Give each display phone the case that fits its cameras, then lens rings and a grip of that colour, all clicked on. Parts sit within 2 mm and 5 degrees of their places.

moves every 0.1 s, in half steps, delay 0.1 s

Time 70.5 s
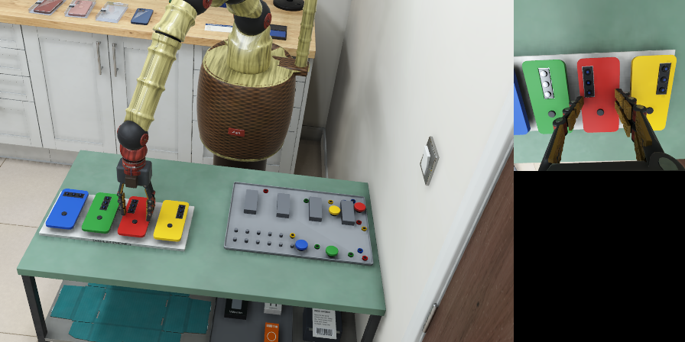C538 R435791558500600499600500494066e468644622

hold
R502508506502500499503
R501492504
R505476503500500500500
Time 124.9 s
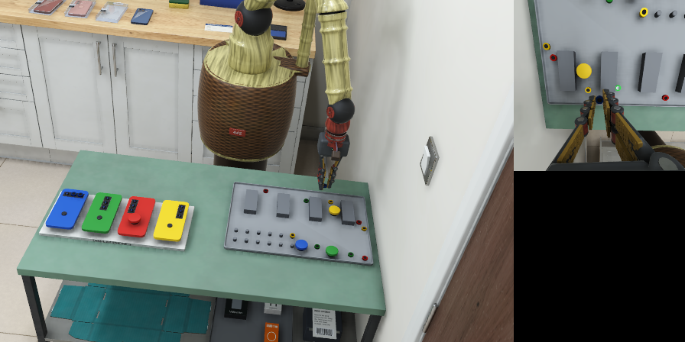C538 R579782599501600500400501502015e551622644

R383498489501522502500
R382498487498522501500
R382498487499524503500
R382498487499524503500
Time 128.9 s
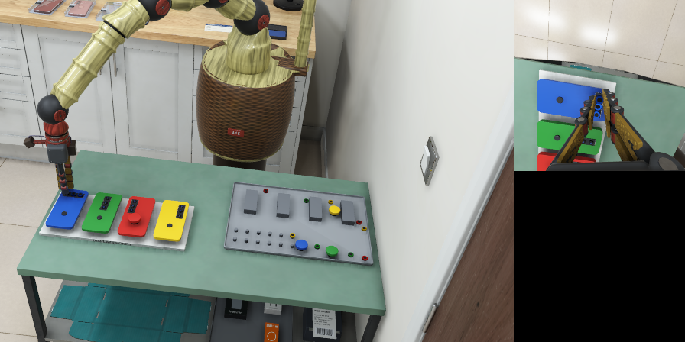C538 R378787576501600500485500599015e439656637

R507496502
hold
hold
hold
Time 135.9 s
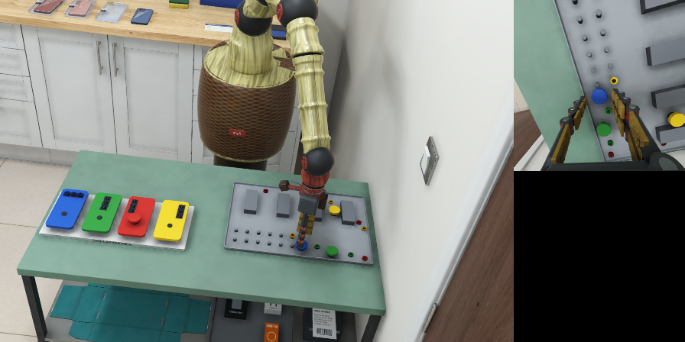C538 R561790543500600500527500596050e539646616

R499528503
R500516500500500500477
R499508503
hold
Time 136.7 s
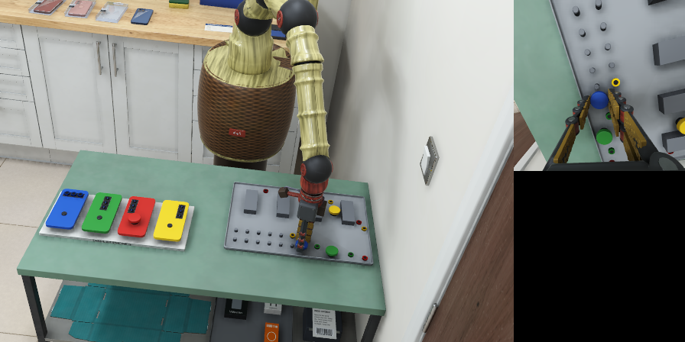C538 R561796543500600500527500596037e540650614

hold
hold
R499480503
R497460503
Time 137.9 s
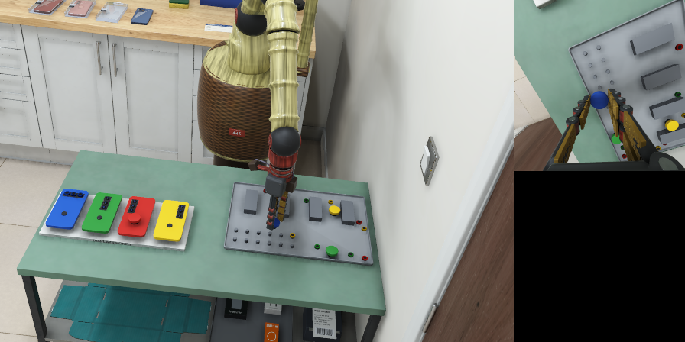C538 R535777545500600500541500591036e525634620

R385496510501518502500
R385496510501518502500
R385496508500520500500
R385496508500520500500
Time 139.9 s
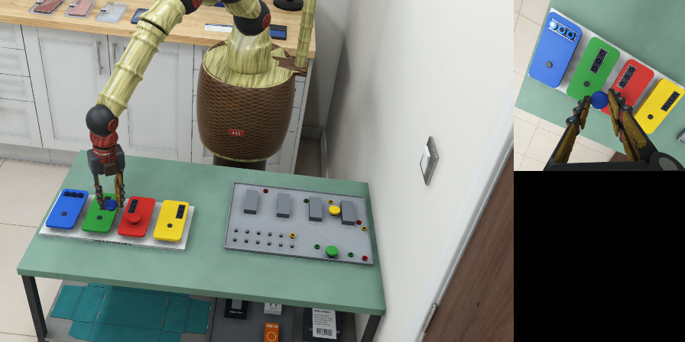C538 R415776552501600500590499545036e462645625

R389500508499518503500
R392506510499518503500
R400516509499518503500
R416526506501516502500
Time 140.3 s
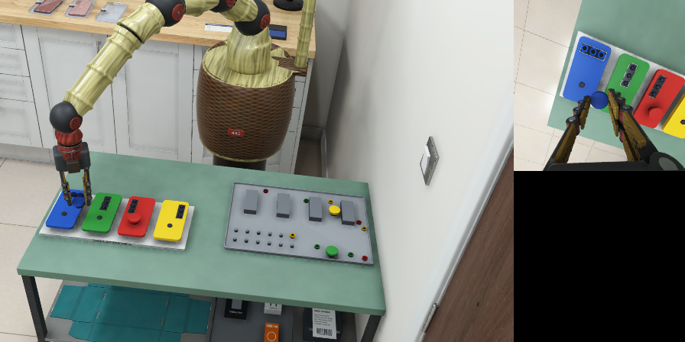C538 R390779553501600500595499531036e447659626

R447530505
R476526504499504503500
R496512501
hold
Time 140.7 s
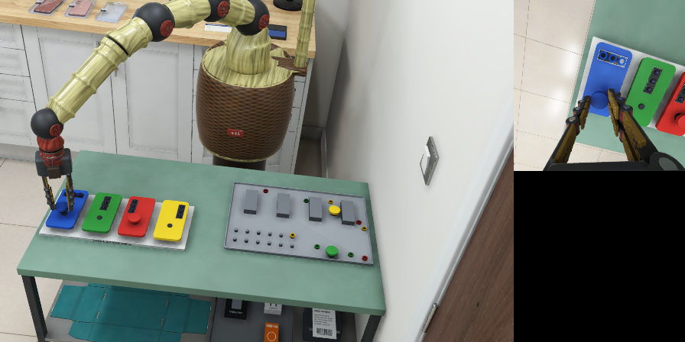C538 R381785554500600500596500526036e443667626

hold
hold
hold
hold
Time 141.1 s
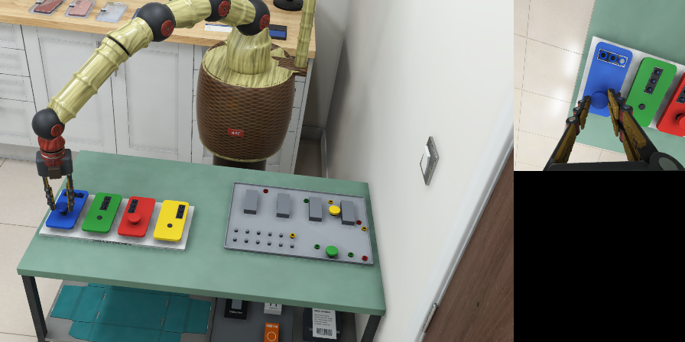C538 R382785554500600500596500527036e443667626

R505496503
R507494502
R507494502
hold
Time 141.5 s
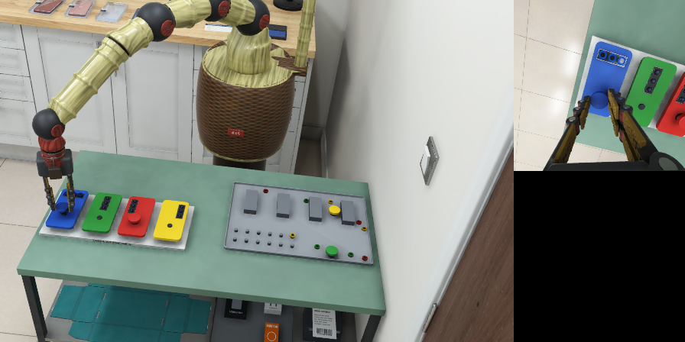C538 R382784554500600500596500527036e443667626

hold
hold
R503502503
R503510503
R503514503
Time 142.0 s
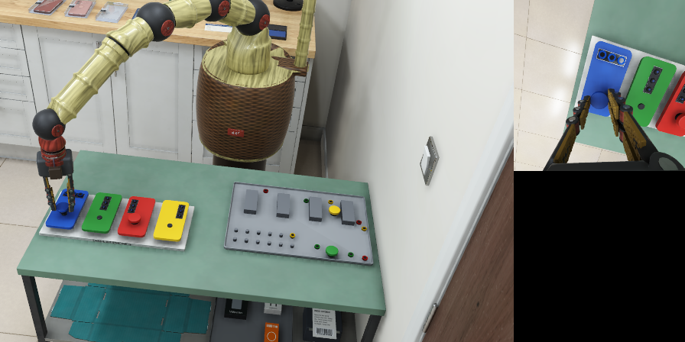C538 R382785554500600500596500527036e443667626

R501512504
R503510503
R504512505
R506518506
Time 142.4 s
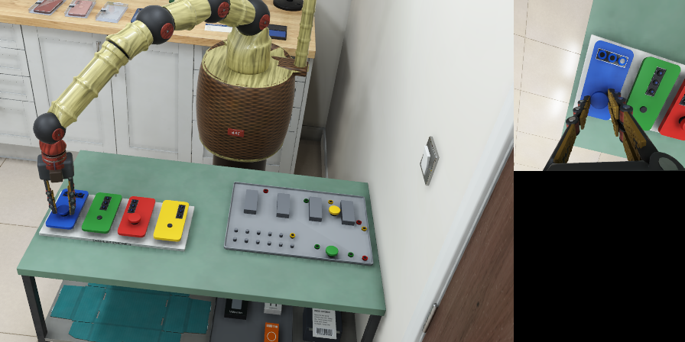C538 R382788554500600500596500527036e443669626

R506524506
R506526506
hold
R506524506
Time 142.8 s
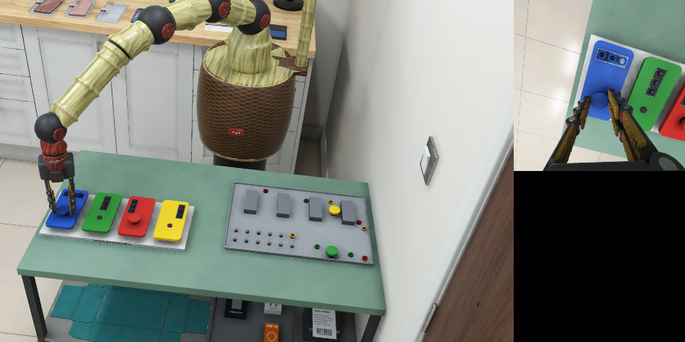C538 R382788554500600499596500527036e443670626

hold
R506522506
R506514504
R503504503502500499510
R503502501
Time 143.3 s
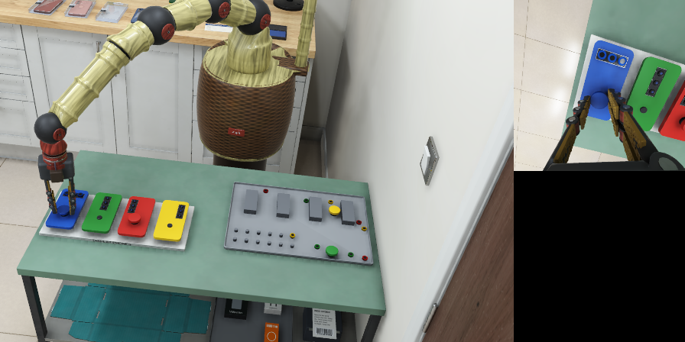C538 R382788554500600500596500527036e443670626

R503502501500500500500
hold
hold
hold
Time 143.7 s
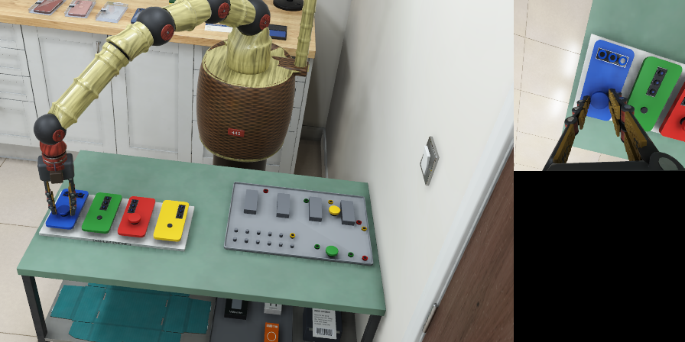C538 R382789554500600500596500527042e443670626

R504490505
R504474505
R511460503500500500481
R542448499
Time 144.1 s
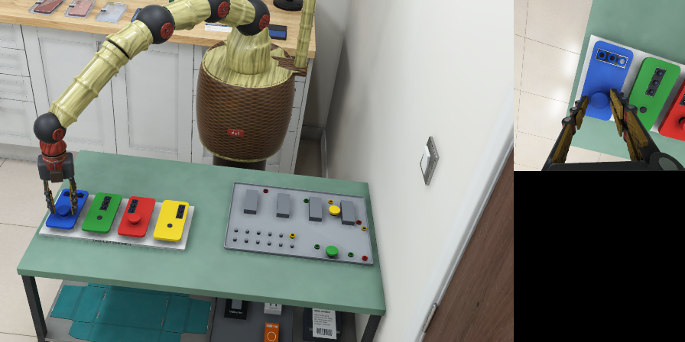C538 R383785554500600500596500527046e443667626

R579452498
R608466495500502500500
R618482494
R620494495
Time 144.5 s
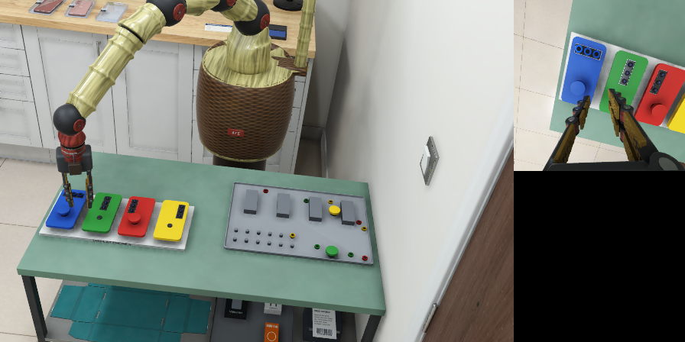C538 R399779553500600500597500526033e451655626

R618496494500502500500
R620498495
R622496494
R620496495501502497500
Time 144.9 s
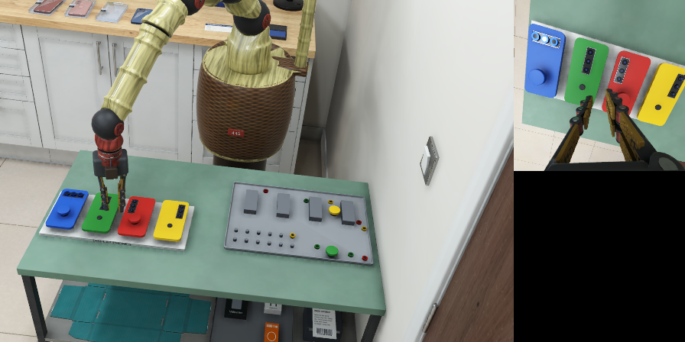C538 R427779551499600500597501525027e467643624

R620496495
R620498495
R620496495499502498500
R620496495
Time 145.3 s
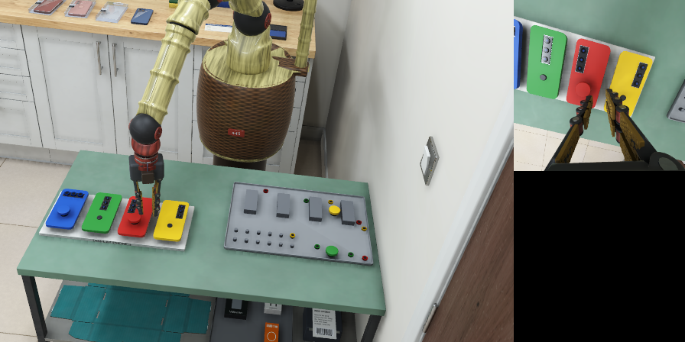C538 R449779550499600500597500524027e476639623

R620496495
R620496493
R620496493499502498500
R618498495
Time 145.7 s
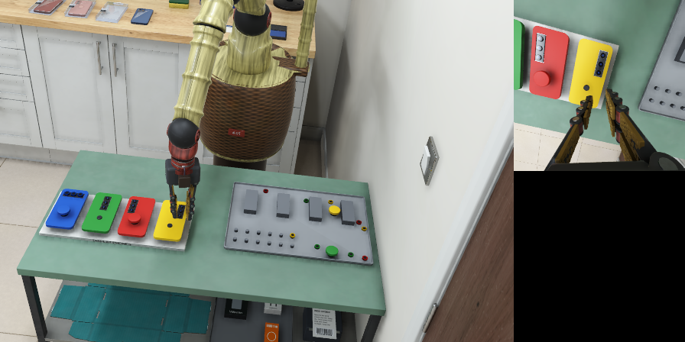C538 R474779548499600500597501523027e490635622

R618496495
R618496494499502498500
R618496495
R618498494
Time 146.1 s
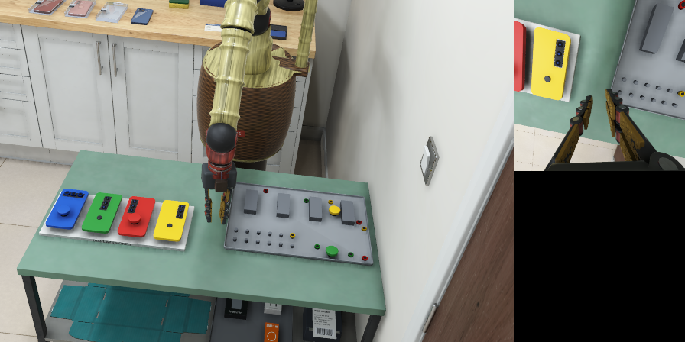C538 R499779546500600500598501521027e503634620

R618496494
R616496494499502498500
R616496496
R616496496499502498500
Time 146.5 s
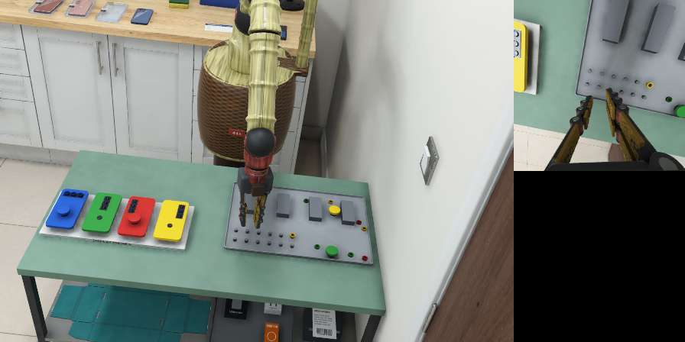C538 R524779545499600500598501520027e517634620

R618496494
R616496494499502498500
R616498496
R616496494499502498500
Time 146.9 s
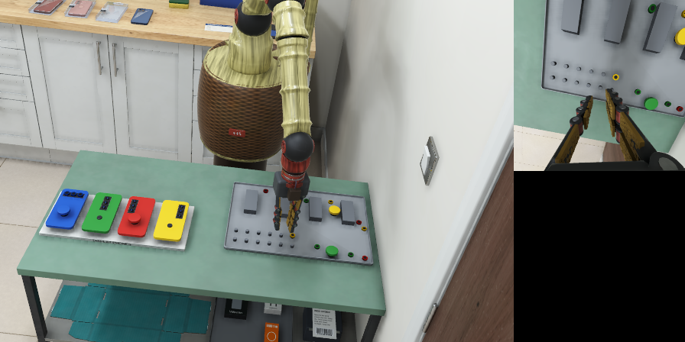C538 R552779543499600500598501519027e534638619

R616496494
R616498496
R616500496499502498500
R616506494
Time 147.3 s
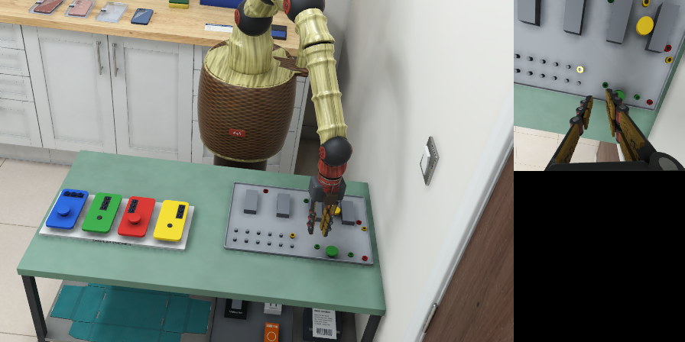C538 R573779542499600500598501518027e544642619

R610518496
R596538497499502498500
R575554497
R542554499
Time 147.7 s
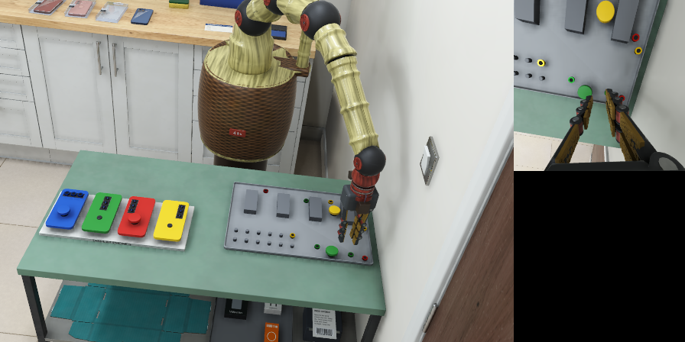C538 R597787540499600500599501516027e558655617

R515538501
R501516502
hold
hold
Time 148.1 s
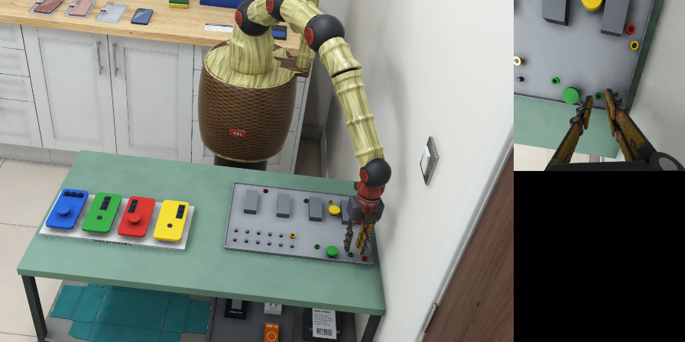C538 R599793540500600500599500516027e560660616

hold
hold
R496496501
R492496502
hold
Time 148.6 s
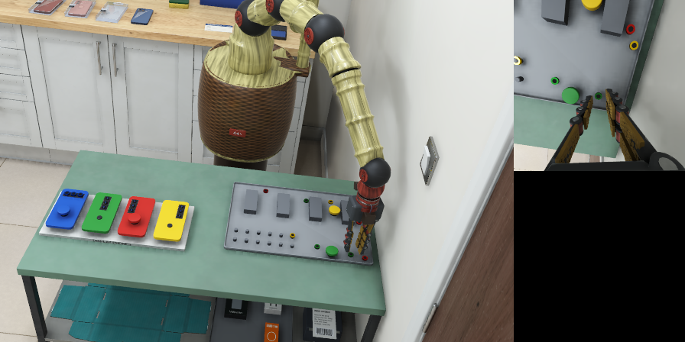C538 R600793540500600500599500516027e560660616

hold
hold
R498510501
R498524501
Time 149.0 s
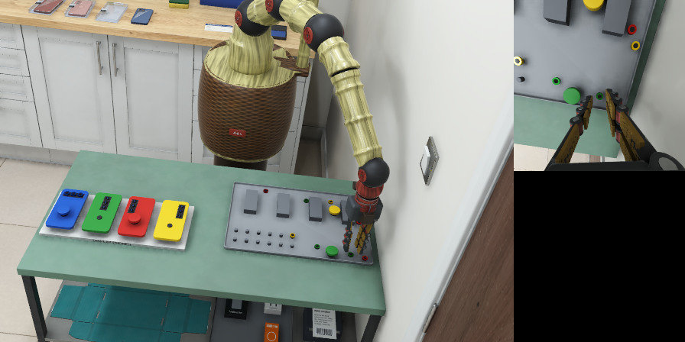C538 R599793540500600500599500516027e560660616

R499528503
R499518503
R499506503
hold
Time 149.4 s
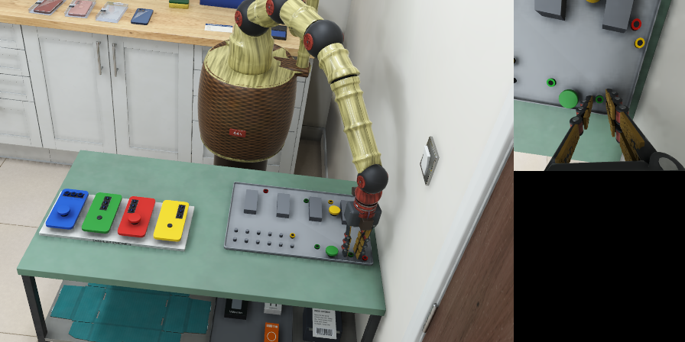C538 R599798540500600500599500516027e560664614

hold
R499498503500500500473
R499498503
hold
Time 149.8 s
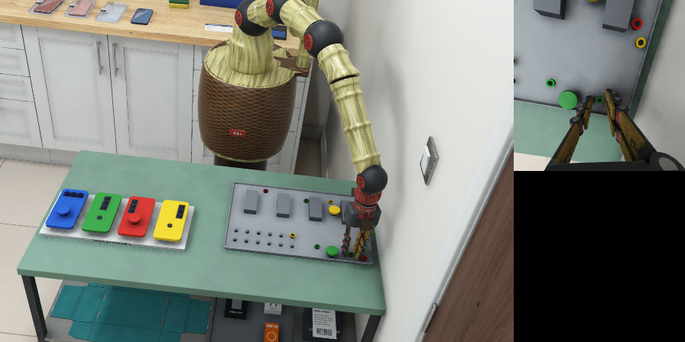C538 R599799540500600500599500516027e560664614

hold
hold
hold
hold
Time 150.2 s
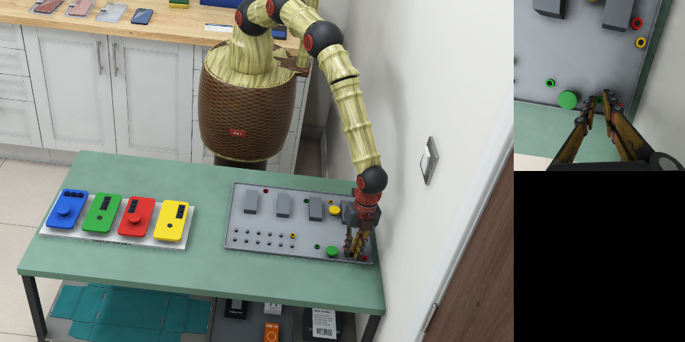C538 R599799540500600500599500516016e560664614

hold
hold
hold
hold
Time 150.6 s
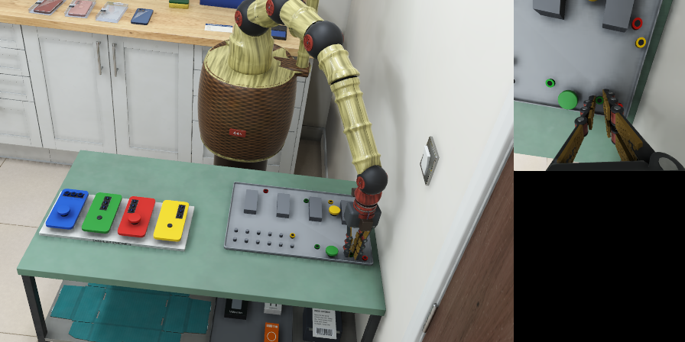C538 R599799540500600500599500516015e560664614

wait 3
R499478503
R495458504
R485428505
R467412509
R440416511500502500500
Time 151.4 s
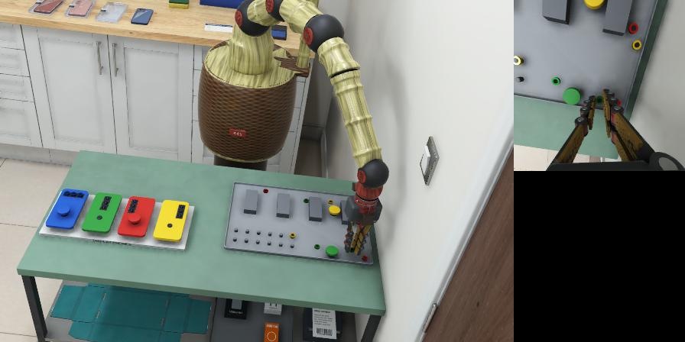C538 R598792540500600500599500516015e559658616

R413438516502504499500
R395466519
R388484517503504501500
R386496518501504502500
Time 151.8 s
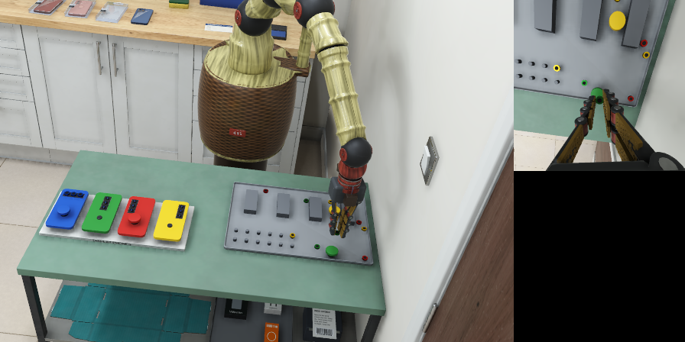C538 R582779543501600499599499515015e549643619

R386498518501504502500
R385496520501504502500
R385496520501504502500
R387496520501504502500
